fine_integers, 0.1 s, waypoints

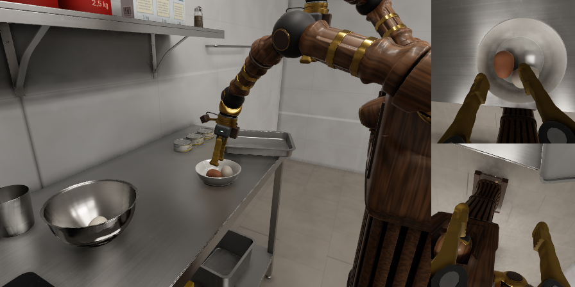R 343 -127 410, 0 0 -100, 0 -100 0, 100. L 572 30 90, 17 14 -97, 22 -97 -11, 47. Camera 187 748 437, 45 -83 -34, -88 -48 1
34338,-12658,41026,31371,-5,-10,10000,57232,2983,9015,-29853,-3151,-2831,4748

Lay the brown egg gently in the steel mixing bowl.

34352,-12731,41049,31382,0,-1,10000,57940,3391,6056,-29930,-3006,-2729,4748
